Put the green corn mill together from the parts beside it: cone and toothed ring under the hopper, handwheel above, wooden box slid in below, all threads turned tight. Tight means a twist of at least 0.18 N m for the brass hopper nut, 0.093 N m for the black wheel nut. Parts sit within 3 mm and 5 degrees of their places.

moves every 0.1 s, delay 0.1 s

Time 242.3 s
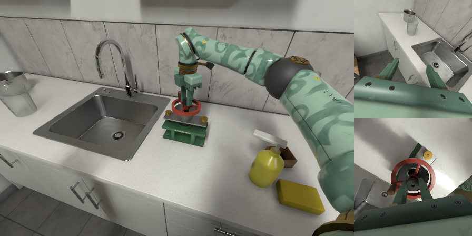C538 R508586379501600500543500410029e562538331 L378561302453550573584500554071e377578212 E472538

R500500499500553501500
R500500500501553501500
R500500500500552500500
R500500500500553500500
R500500500501551501500
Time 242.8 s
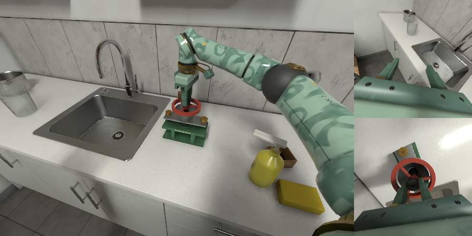C538 R508586379501600500438501422029e561542332 L378561302453550573584500554071e377578213 E472538

R500500500501534501500
R500500500500513500500
hold
hold
R500500500500500500510
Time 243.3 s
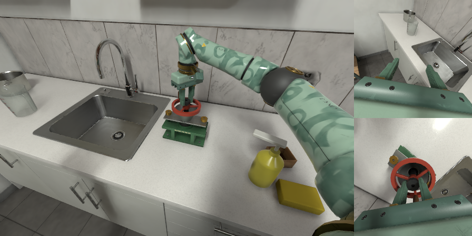C538 R508586379501600500417501444029e561544332 L378561302453550573584500554071e377578213 E472538

hold
hold
hold
R500499499500492500500
R500499499500471500500
R501499500500454500500
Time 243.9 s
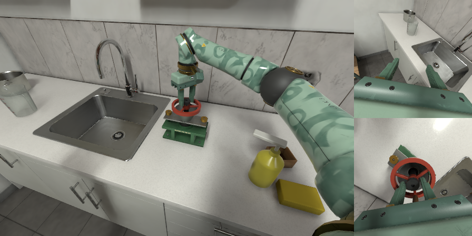C538 R508586379501600500424501435039e561543332 L378561302453550573584500554071e377578213 E472538

R501499500500448500500
R500500499500447500500
R500499499500447499500
R500499499500447499500
R500499499500447500500
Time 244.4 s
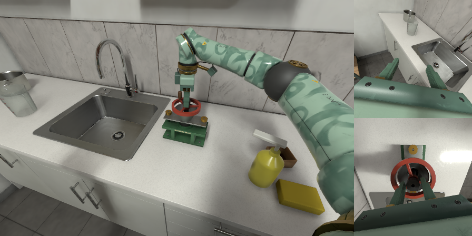C538 R508586379501600500512500401039e562539331 L378561302453550573584500554071e377578213 E472538

R500500500500447500500
R500499500500447500500
R500499499500447499500
R500499500500448499500
R500500500500447500500
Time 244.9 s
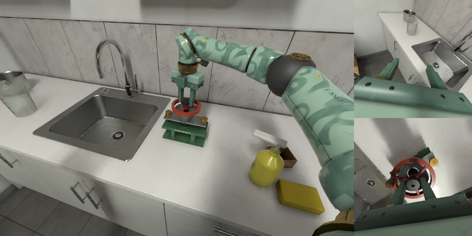C538 R508586379501600500591499458039e562535331 L378561302453550573584500554071e377578213 E472538

R500499500500447500500
R501499499500447500500
R500500499500447500500
R500500499500448499500
R500499500500448499500
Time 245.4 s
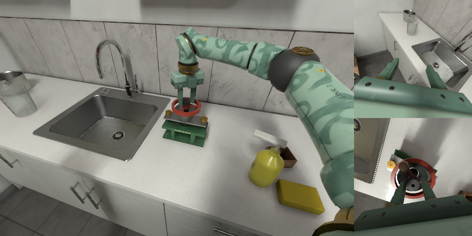C538 R508586379500600500584499555039e562532331 L378561302453550573584500554071e377578213 E472538

R500499500500447500500
R500499499500447500500
R501499499500448500500
R501499500500447500500
R500500500500447499500
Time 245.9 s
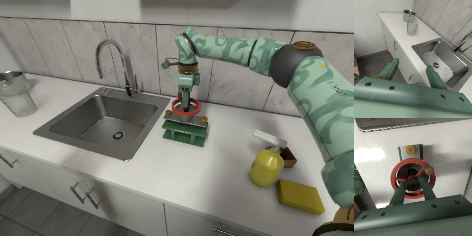C538 R508586379501600501508499600039e562530330 L378561302453550573584500554071e377578213 E472538

R500500499500447499500
R500499499500447500500
R500499500500448500500
R500500500500448499500
R501500499500448499500
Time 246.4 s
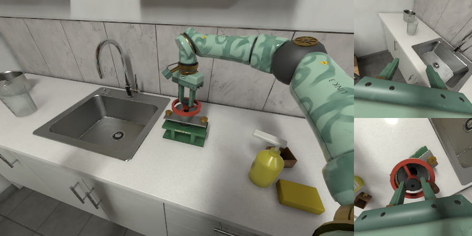C538 R508586379500600501414500551039e561528330 L378561302453550573584500554071e377578213 E472538

R500499499500456500500
R501499500500476500500
hold
hold
R500499499500500500482
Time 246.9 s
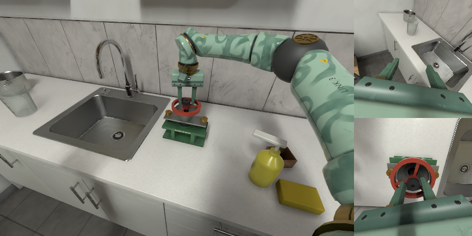C538 R508586379500600501400500502039e561527330 L378561302453550573584500554071e377578213 E472538

hold
hold
hold
R500500499500502500500
R500500499500518500500
